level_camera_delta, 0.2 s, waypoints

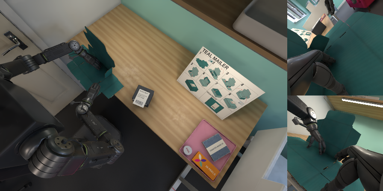R -348 873 360, -15 81 57, 45 -46 77, 79, tips 12 -7 104, 18 85 105, 4 85 105, -11 86 102, -23 84 88. L -382 924 584, 10 99 7, -82 4 57, 81, tips 12 9 102, 18 -85 105, 3 -86 105, -10 -86 102, -24 -85 88. Base. Camera 1736, 1 94 34, 100 -1 0

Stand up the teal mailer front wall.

R519501501500503500499t500500500i500500500m500500500r500500500l500501500 L521508503501501502497t501501499i500502500m499506502r500500500l500499500 B493505508
